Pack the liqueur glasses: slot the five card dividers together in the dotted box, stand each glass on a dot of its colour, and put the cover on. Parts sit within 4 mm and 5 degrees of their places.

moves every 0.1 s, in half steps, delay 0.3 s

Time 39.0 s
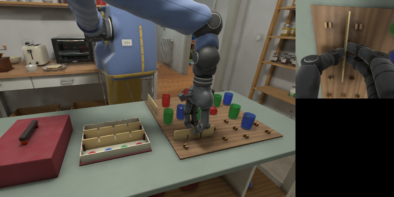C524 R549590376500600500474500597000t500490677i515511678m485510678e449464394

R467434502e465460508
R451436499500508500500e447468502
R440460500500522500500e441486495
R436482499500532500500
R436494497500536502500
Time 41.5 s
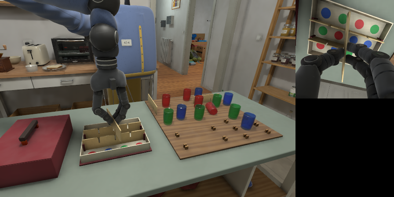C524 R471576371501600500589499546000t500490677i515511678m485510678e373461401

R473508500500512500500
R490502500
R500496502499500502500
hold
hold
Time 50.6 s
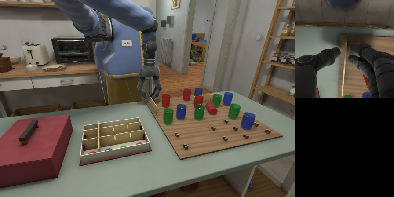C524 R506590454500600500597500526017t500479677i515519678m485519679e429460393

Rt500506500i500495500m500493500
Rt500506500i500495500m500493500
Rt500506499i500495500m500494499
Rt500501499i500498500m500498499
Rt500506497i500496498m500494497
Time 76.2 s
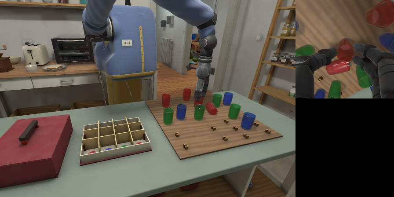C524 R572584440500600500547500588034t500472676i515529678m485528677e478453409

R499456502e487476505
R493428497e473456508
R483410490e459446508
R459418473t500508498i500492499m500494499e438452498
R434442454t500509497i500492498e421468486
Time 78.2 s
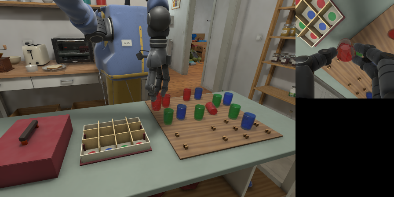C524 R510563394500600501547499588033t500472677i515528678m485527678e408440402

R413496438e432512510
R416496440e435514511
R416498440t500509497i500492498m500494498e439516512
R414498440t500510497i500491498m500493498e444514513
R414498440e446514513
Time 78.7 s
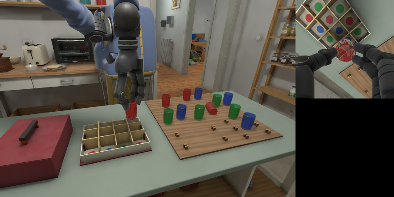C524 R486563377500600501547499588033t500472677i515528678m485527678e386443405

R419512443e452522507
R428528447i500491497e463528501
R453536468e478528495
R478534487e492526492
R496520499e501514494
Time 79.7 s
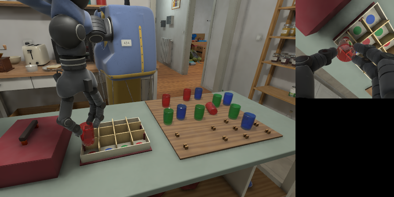C524 R456572355500600500547500588033t500472677i515528678m485527678e367451408

R505536503e489542486
R501544504500500498500e484558483
R500540502e489548486
R500528502500500498500e496528491
R503516503
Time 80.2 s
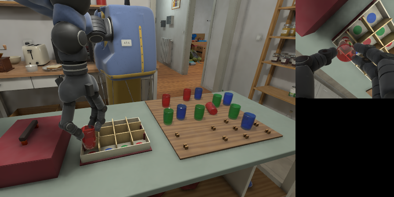C524 R457577355501600500548500588033t500472677i515528678m485527678e367455406

R501510504
hold
R500500502
hold
hold
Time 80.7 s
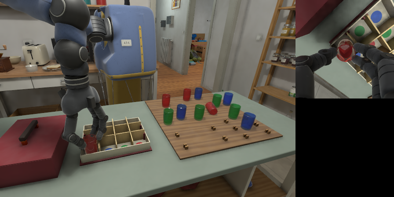C524 R457585355502600500548499588033t500472677i515528678m485527678e365462404

Rt500505499i500495499m500496499
Rt500502500i500498500m500499500
R501498504t500499500i500501500m500501500
Rt500498500i500502500m500502500
Rt500497500i500504500m500504500
Rt500496500i500505500m500505500
R500498502t500493500i500506500m500507500
R502492501t500496500i500502500m500504500
R505478505t500489500i500509500m500510500
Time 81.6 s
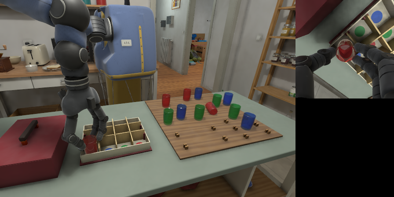C524 R456586355502600500548499588038t500470677i515530678m485529678e365462404

R513460511t500490500i500510500m500510500
R537448526
R563450543t500496499e538472495
R582468552500498502500e554474487
R591486556e563486481
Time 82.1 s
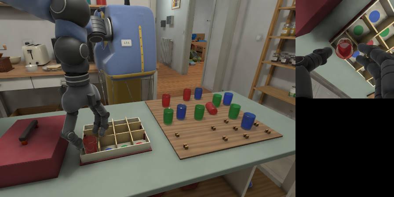C524 R458582355502600500548499588059t500458677i515540678m485540678e365460404

R592496558500498500500e565492480
R590498559e566494482
R590496559500496500500e570496481
R592496560e573500481
R592498560e574498484
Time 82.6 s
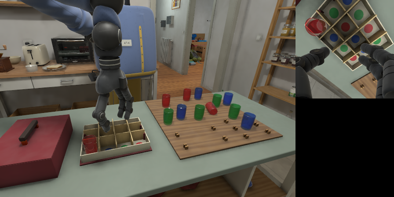C524 R479575369501600500547500588067t500454676i515544678m485544678e380454401

R592498558501498498500e577498488
R592498558e580498489
R592498558500498500500
R592498560500498500500
R590496559e583502497
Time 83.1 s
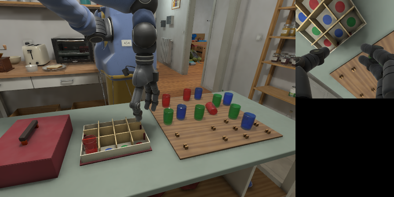C524 R504575384501600500545500589067t500454676i515544678m485544678e402451398

R590496559500498498500e582500501
R590498561500496498500e587504504
R592498560e590506505
R592498558502498500500e591506509
R590498559e592506513
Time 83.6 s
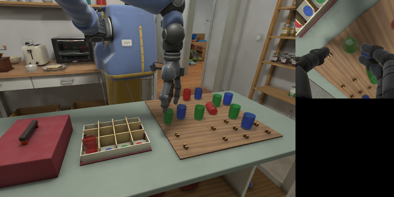C524 R528575400501600499544500590067t500454676i515544678m485544678e427450397

R590498559500498500500
R590496559
R590498561500498498500
R590500561500496498500e591508528
R592498558e592506534
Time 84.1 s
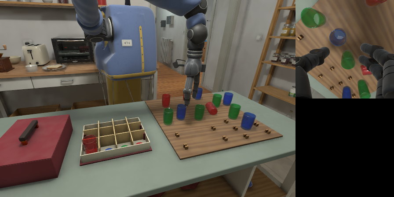C524 R553575416500600500542500591067t500454676i515544678m485544678e453450401

R592496558500498500500e593510538
R590498559e589514538
R590500559500498498500e586514541
R583504554500498498500e580516541
R561508541
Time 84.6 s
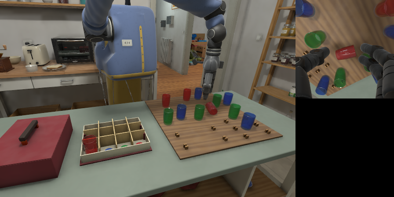C524 R578575431500600500540500592067t500454676i515544678m485544678e478452410

R539508526
R517504512
R503500503
hold
hold
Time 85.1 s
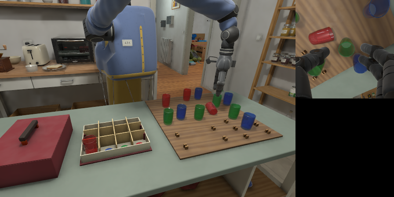C524 R597576443500600500539500592067t500454676i515544678m485544678e497455420

hold
hold
R499498502
hold
hold
R498502500t500501500i500499500m500499500
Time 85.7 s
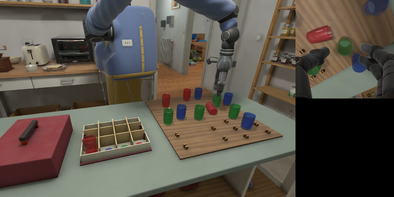C524 R598577444500600500539500592067t500454676i515544678m485544678e497455420

R500516500500498500500t500509500i500491500m500491500
R500530498t500512500i500488500m500488500
R500532500t500512500i500488500m500488500
R500526502t500512500i500488500m500487500
R501514504t500512500i500488500m500487500
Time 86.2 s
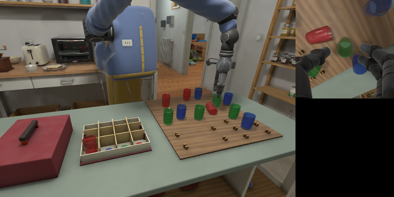C524 R597579443500600500538500593059t500458676i515541678m485540678e497456419

Rt500501500i500499500m500499500
R499498502t500502499i500498499m500498499
Rt500507498i500496498m500496498
Rt500510497i500493498m500493498
hold
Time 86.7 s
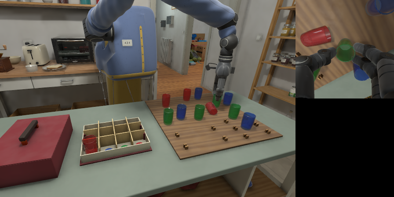C524 R597584443500600500538500593036t500470677i515529679m485528679e498460418

Rt500509497i500492498m500492498
hold
R500494502
R500480502m500492498
R499460502
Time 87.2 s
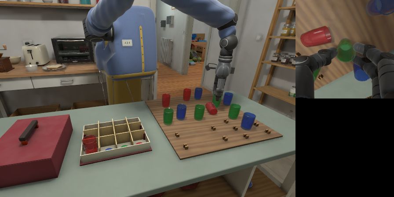C524 R597584443500600500538500593033t500472676i515528678m485527678e498460418

R494432499e486458510
R484412493e473444508
R459416481
R433438469500502502500
R416466458
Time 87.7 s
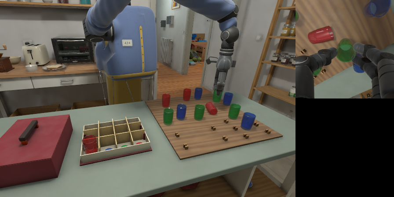C524 R596574443500600500538500593033t500472676i515528678m485527678e496455419

R411488453e415488461
R406498452500502502500e413492461
R407498454e411496463
R407496456500502502500e410500466
R409498456e411500472
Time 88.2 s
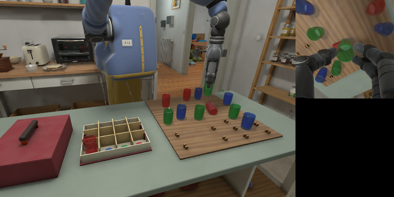C524 R576563432500600500539500592033t500472676i515528678m485527678e476445412

R409498456500502502500e410500474
R409498456e411500478
R409496454498502500500e407500481
R409496454e408502485
R407496456500502502500e409504489
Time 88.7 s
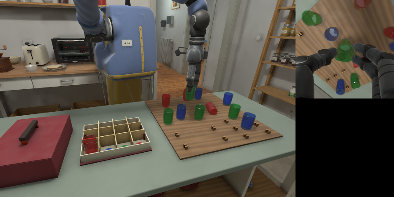C524 R551563419500600501540499591033t500472676i515528678m485527678e451444404

R407498456500504502500e407506491
R409498454e408506495
R409496454e409508497
R409496456500502502500e410510501
R407498456e411512505
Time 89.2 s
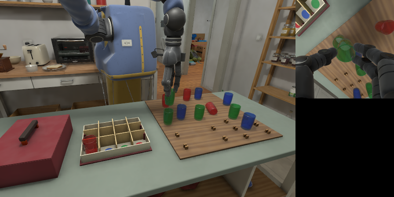C524 R525563406501600500543500590033t500472676i515528678m485527678e424444400

R407498454499502502500e411512507
R409496454e410512509
R409496456498502500500e414514512
R407498456500504502500e415514516
R407496456e420516517
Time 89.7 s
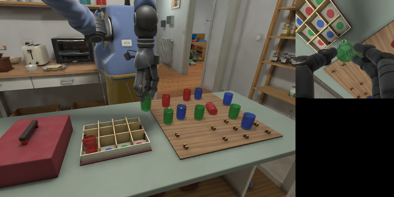C524 R499563392500600500544500590033t500472676i515528678m485527678e398446401

R409496456499502502500e422518518
R409496456498502500500e425518522
R409498456e427522521
R411500455499502502500e433522520
R416506458e443522518
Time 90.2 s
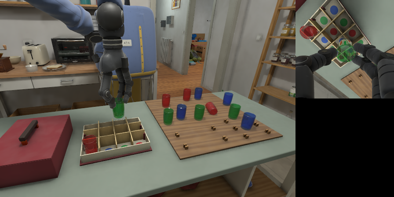C524 R474563379500600500546499589033t500472676i515528678m485527678e374450405

R440512471499502502500e460522512
R465516484e479516505
R488510495
hold
hold
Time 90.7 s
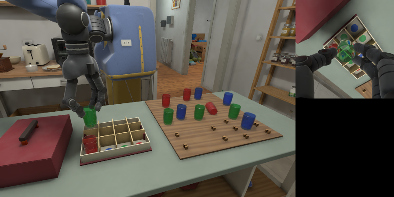C524 R453566369500600500547500588033t500472676i515528678m485527678e357455411

R501498504
hold
hold
hold
R503496503
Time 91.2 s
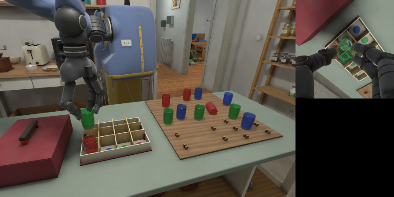C524 R452567368500600500547500588033t500472676i515528678m485527678e356456411

hold
hold
hold
R501512504
R501532504501500498500
R501550504
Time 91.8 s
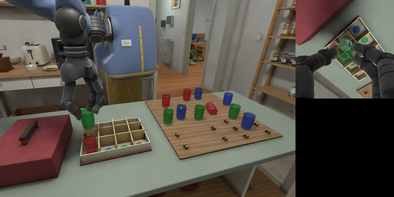C524 R452567368500600500547500588033t500472676i515528678m485527678e357456411

R501556504
R503554503e505526486
R502544501e504518491
R501530504e503518493
R501518504
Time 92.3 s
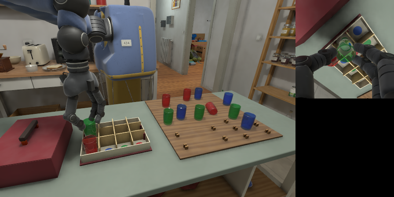C524 R452579368500600501547499588033t500472676i515528678m485527678e357461409

R500506502
hold
hold
hold
R501498504t500504499i500496499m500496499
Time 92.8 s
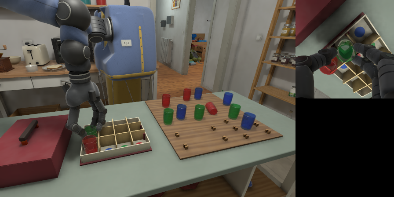C524 R452586368501600501547499588033t500472676i515528678m485527678e357464407

R501500504t500500501i500499500m500499500
Rt500499500i500502500m500502500
Rt500498500i500503500m500503500
Rt500497499i500505500m500505500
Rt500493500i500507500m500508500
Ri500508500m500508500
R503494503i500507500m500508500
R505478505t500489500i500515500m500515500
R514458509i500510500m500511500
R540446521i500506500m500506500
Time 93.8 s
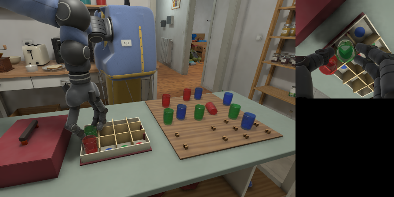C524 R452586368501600501547499588046t500465676i515534678m485534678e357464407

R568446535e547466489
R587466545i500499500m500499500e567470480
R598486549e576482474
R598496549e580490473
R598496549e580492475
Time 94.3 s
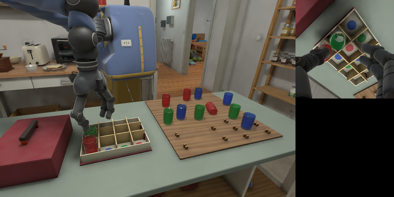C524 R461576372501600500547499588069t500454676i515546678m485546678e362459406

R598496551e583494476
R599498553e585496478
R597498553e588496481
R598496551e589498485
R598498551e589500487
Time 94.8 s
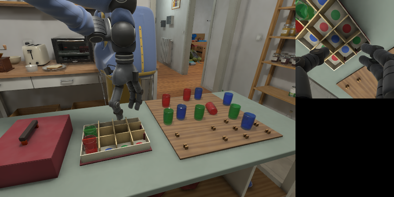C524 R487574385500600500547500588068t500454676i515545678m485545678e386454400

R598498551e592500490
R598498551e593500494
R598498551e594504496
R596498551e595506500
R598496551e596506504
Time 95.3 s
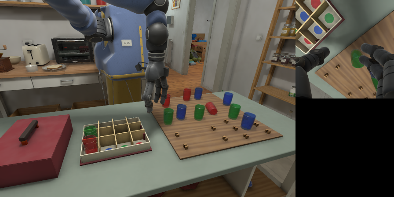C524 R514575399500600500547500588068t500454676i515545678m485545678e412451397

R598498551e596506508
R598498551e595506512
R596498551
R596498551
R598498551
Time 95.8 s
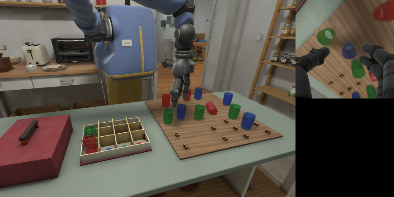C524 R541574412500600500547500588068t500454676i515545678m485545678e440451398

R598498551e598506530
R598498551
R598496551
R596498551
R596498551e593512546
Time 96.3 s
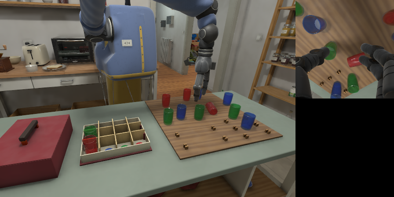C524 R567575426500600501547500588068t500454676i515545678m485545678e467452405

R598498551e592510552
R598498551e591514555
R596500549e590518557
R589502547
R566508536
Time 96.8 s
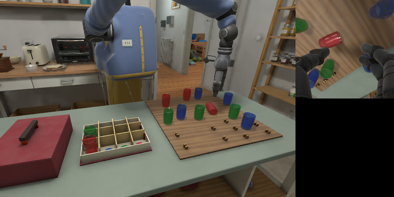C524 R594574439500600501547500588068t500454676i515545678m485545678e493455417

R540510523
R517504510
hold
hold
hold
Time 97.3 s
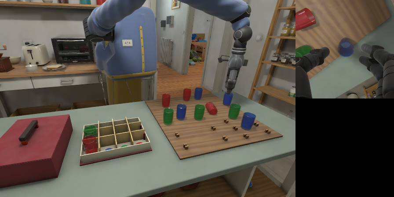C524 R615576449499600501547500588068t500454676i515545678m485545678e512459430

hold
R498498500
R496498501
hold
hold
R500500500t500501500m500499500
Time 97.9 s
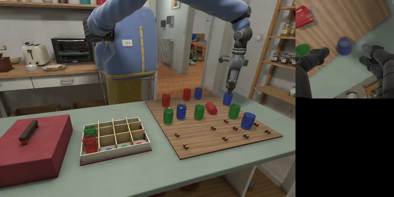C524 R615576450500600500547500588068t500454676i515545678m485545678e512459430

R500516498t500509500i500491500m500491500
R501532498498500500500t500512500i500488500m500488500
R500536498t500512500i500488500m500488500
R500526500t500512500i500488500m500488500
R499512502500500500500t500512500i500488500m500488500
